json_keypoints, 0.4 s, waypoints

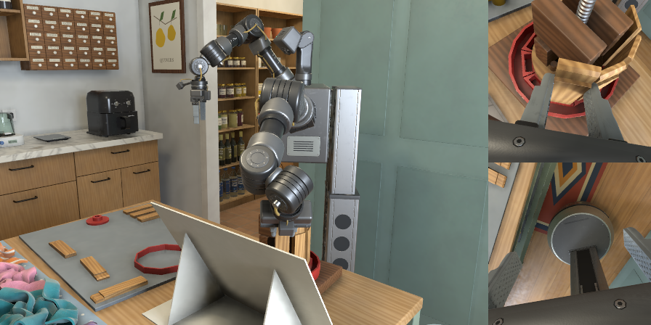R 453 -13 354, 0 0 -100, 0 -100 0, 110. L 93 709 176, 7 -70 -71, -100 -10 0, 33. Base. Camera 73 1655 563, 12 -97 -22, -99 -12 0
{"right": {"points": [452.7, -12.6, 473.8, 453.0, 52.5, 353.9, 453.1, -77.5, 353.8]}, "left": {"points": [84.4, 792.7, 261.8, 66.3, 706.1, 176.4, 119.0, 711.3, 176.4]}, "base": [0.0, 0.0, 0.000]}

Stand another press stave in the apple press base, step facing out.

{"right": {"points": [452.6, -12.6, 473.8, 453.0, 52.3, 353.8, 453.1, -77.7, 353.9]}, "left": {"points": [85.5, 786.7, 254.0, 83.8, 701.7, 168.7, 103.7, 703.6, 168.7]}, "base": [0.1, 0.0, 0.000]}
